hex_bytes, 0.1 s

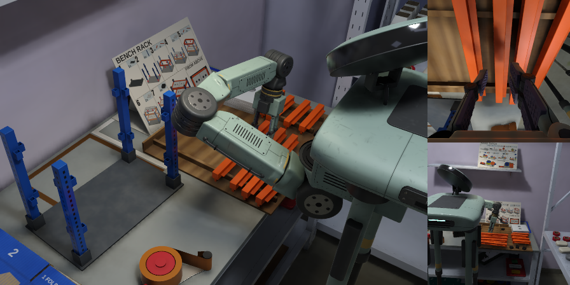R 171 919 1166, -12 98 -17, 83 1 -55, 38. Base. Camera 1043, 1 63 78, 100 -2 0

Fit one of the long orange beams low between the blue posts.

8168028A67D47F97ECAE2800800800
